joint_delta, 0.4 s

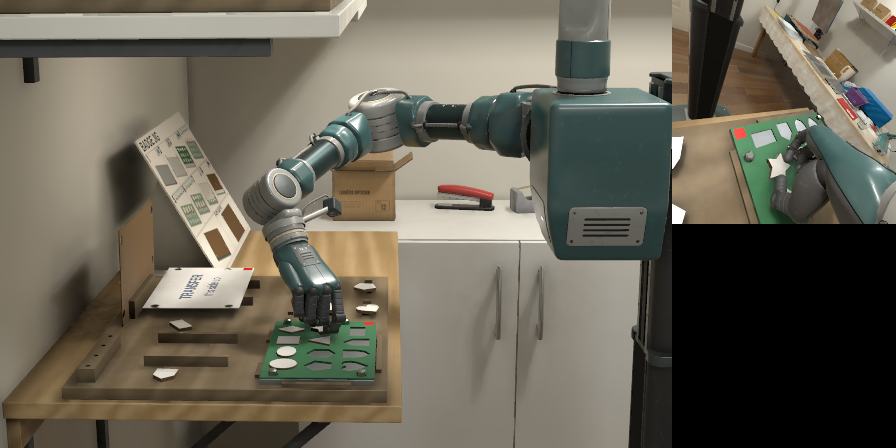R joints 88 39 -104 100 123 -64 -79, 427 -33 28, 0 0 -100, -60 80 0, 10, tips 18 29 107, 18 63 108, 6 45 63, -10 43 56, -22 42 51. Torso joints 712. Base. Camera 332 1579 571, 4 -97 -23, -100 -4 -1

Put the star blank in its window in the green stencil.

R498499499499497501498490t500504497i501493497m500500500r500500500l500500501 B500500500
